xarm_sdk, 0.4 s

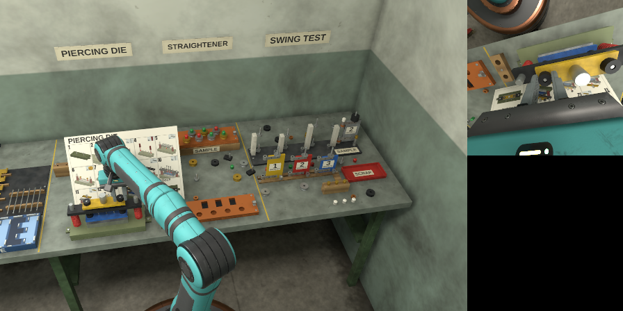R 403 198 148, 0 0 -100, -7 100 0, 25. Base. Camera -685 -33 1300, 74 -12 -67, -13 -99 3
arm.set_servo_cartesian([402.7, 197.8, 147.9, 179.8, -0.2, -175.9])
arm.set_gripper_position(193)
base.move(0.0, 0.0, 0.0)

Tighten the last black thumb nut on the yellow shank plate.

arm.set_servo_cartesian([402.9, 197.5, 147.0, 179.9, -0.2, -236.8])
arm.set_gripper_position(89)
base.move(0.0, -0.2, 0.0)
